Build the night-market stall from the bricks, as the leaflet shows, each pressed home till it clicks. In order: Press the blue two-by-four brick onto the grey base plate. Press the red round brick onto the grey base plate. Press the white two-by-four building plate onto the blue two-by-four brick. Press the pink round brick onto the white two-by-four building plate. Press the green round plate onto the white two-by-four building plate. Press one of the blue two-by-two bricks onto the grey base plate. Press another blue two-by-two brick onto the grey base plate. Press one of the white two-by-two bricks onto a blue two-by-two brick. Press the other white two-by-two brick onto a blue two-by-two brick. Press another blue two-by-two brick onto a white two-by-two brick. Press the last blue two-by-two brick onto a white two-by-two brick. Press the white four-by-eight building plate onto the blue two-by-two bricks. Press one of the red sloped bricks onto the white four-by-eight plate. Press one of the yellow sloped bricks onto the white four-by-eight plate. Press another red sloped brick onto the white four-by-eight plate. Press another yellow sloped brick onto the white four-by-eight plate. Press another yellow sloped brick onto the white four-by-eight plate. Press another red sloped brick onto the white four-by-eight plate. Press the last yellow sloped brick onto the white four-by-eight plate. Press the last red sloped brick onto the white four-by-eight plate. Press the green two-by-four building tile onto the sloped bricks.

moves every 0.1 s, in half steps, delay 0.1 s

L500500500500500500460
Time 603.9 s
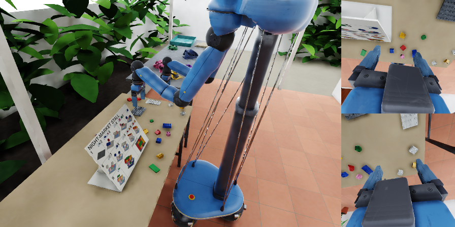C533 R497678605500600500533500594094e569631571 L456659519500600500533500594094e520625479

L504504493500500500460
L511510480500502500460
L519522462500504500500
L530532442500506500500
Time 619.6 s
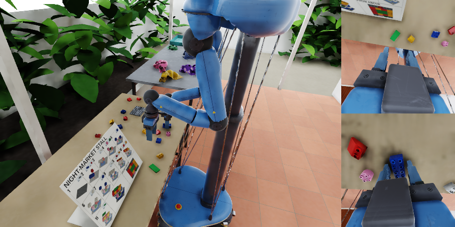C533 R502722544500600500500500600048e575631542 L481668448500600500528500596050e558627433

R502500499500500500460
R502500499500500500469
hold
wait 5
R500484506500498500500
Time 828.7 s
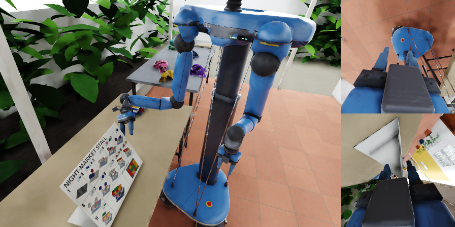C533 R445684468513554417587454484046e517655522 L576690416500600500424500564050e621649480

R502494493
hold
hold
hold
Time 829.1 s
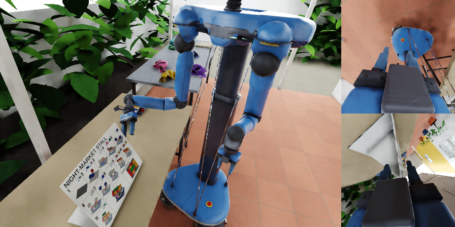C533 R446683465508551414584451479046e521655523 L576690416500600500424500564050e621649480

R501508487
R500516475498498499500
R502520467
R504522460
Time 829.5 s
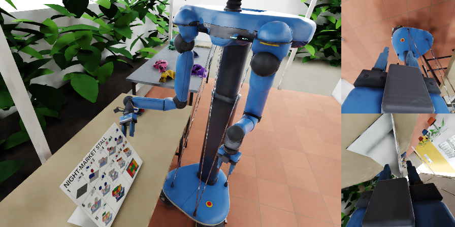C533 R446684463509550414584450480046e520655522 L576690416500600500424500564050e621649480

R504524460
R503520464
R502514475
R502510483
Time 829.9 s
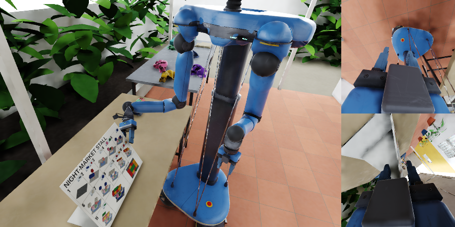C533 R447690454510550414584450480046e519655522 L576690416500600500424500564050e621649480

hold
hold
R500498500500500500460
R500500500500500500460
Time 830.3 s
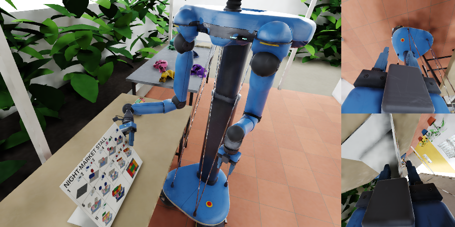C533 R447691452509550414584450480046e519655522 L576690416500600500424500564050e621649480

R500500500501500502460
hold
hold
R500500500499500498467
hold
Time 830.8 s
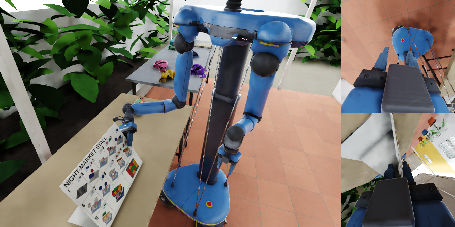C533 R447691452509550414585450480019e519655522 L576690416500600500424500564050e621649480

hold
hold
hold
hold
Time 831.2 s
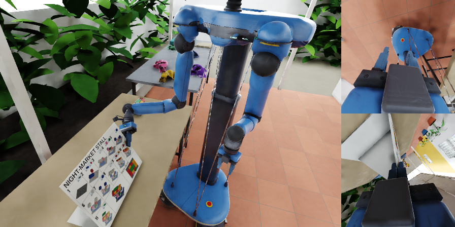C533 R447691452509550414584450480007e519655522 L576690416500600500424500564050e621649480

hold
R498500509
R497500521
R495500534
R491500544
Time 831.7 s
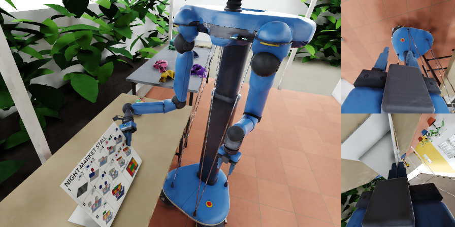C533 R447691454510550414584450480007e519655522 L576690416500600500424500564050e621649480

R489502553
R487502555500502500500
R490502548
R491502537
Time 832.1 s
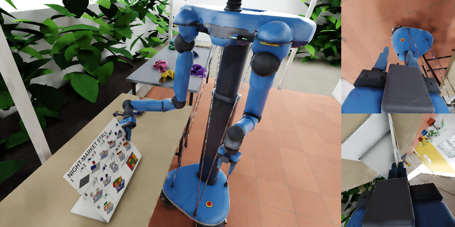C533 R445691465509550414584450480007e518655522 L576690416500600500424500564050e621649480

R494502526
R496502516
R498502507
hold
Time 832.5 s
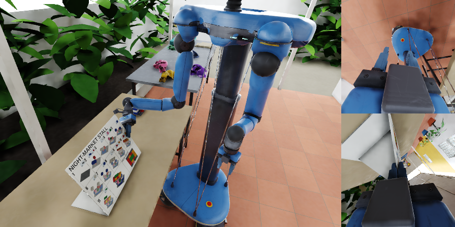C533 R443691471509550414584450480007e518655522 L576690416500600500424500564050e621649480

hold
hold
B493497500
B482492500
B470487500
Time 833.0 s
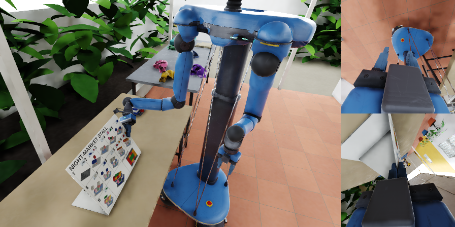C533 R443691472509550414584450480007e518655523 L576691417500600500424500564050e621649481

B462483500
B457481500
B458481500
B463483500
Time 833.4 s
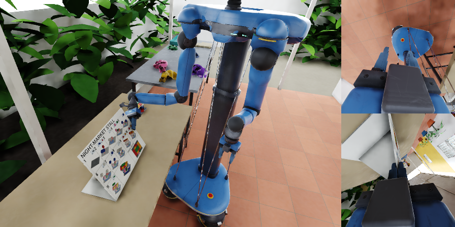C533 R449691492509550414584450480007e523655540 L582690437500600500424500564050e626649497

B472487501
B483493501
hold
hold
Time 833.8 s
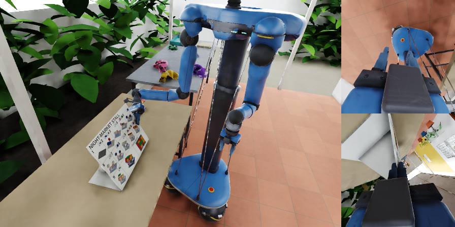C533 R453691503509550414584450480007e527655554 L585690448500600499423500564050e630649511

hold
hold
hold
hold
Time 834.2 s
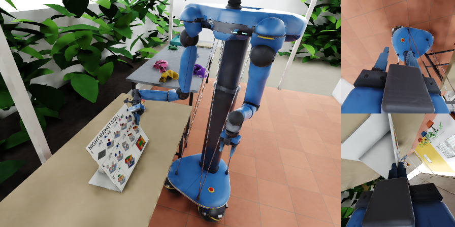C533 R452691502509550414584450480007e527655553 L585690447500600500423500564050e630649511

hold
hold
R499500498500500500523
R501500502
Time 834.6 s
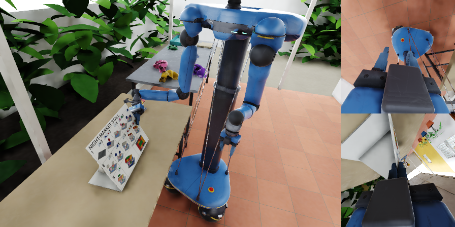C533 R452691502509550414584450480007e527655554 L585690447500600500423500564050e630649511

R499494511502502501500
R498486523
R497478538500500500500
R496472547
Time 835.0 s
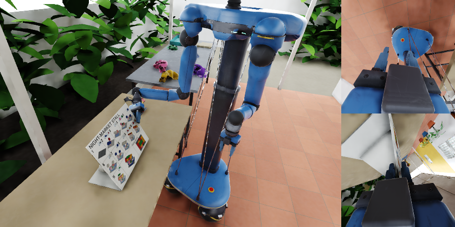C533 R452689506508551414584450479027e527655554 L585690447500600500423500564050e630649511

R496470547
R495474545500500500540
R496476540
R497480536
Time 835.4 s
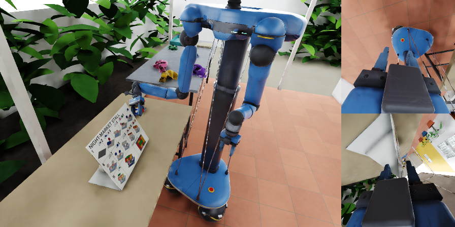C533 R451683516508550414584450479051e525655554 L585690447500600500423500564050e630649511

R497484528
R499488519
R498494509
R499498502
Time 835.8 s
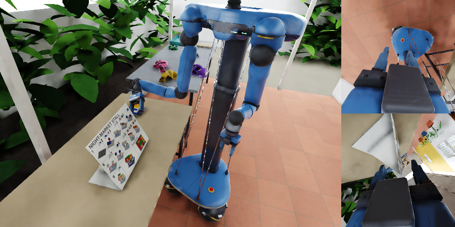C533 R450680522508550414584450479070e523655555 L585690447500600500423500564050e630649511

hold
hold
hold
hold
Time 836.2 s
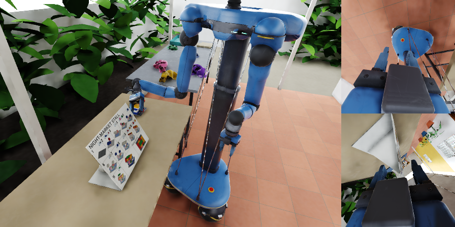C533 R450680522508551414584450479070e523655555 L585690447500600500423500564050e630649511

hold
hold
hold
hold
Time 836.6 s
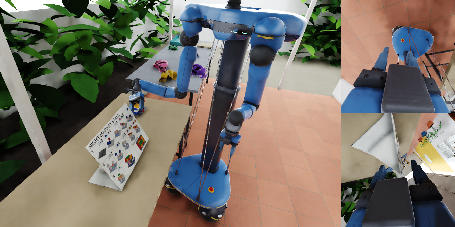C533 R450680522508551414584450479070e523655555 L585690447500600500423500564050e630649511

done
